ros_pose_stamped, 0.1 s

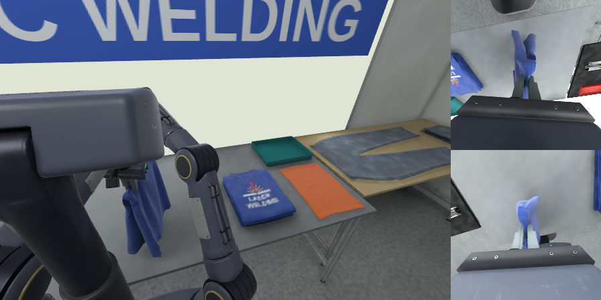R 536 -23 1163, 3 8 -100, -24 -97 -9, 6. L 364 22 1164, 24 2 -97, 24 97 8, 9. Base. Camera -175 -94 1614, 80 -28 -54, -31 -95 3
right_pose: {position: {x: 0.5359, y: -0.0230, z: 1.1629}, orientation: {x: -0.992, y: 0.122, z: -0.007, w: 0.043}}
right_gripper: {position: 0.0063}
left_pose: {position: {x: 0.3641, y: 0.0220, z: 1.1645}, orientation: {x: 0.127, y: 0.985, z: 0.026, w: 0.117}}
left_gripper: {position: 0.0087}
base: {forward: 0.0000, left: 0.0000, turn_left: 0.000}

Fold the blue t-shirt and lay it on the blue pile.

right_pose: {position: {x: 0.5321, y: -0.0272, z: 1.1706}, orientation: {x: -0.987, y: 0.153, z: -0.011, w: 0.054}}
right_gripper: {position: 0.0041}
left_pose: {position: {x: 0.3641, y: 0.0273, z: 1.1720}, orientation: {x: 0.159, y: 0.979, z: 0.039, w: 0.124}}
left_gripper: {position: 0.0042}
base: {forward: 0.0000, left: -0.0001, turn_left: 0.000}
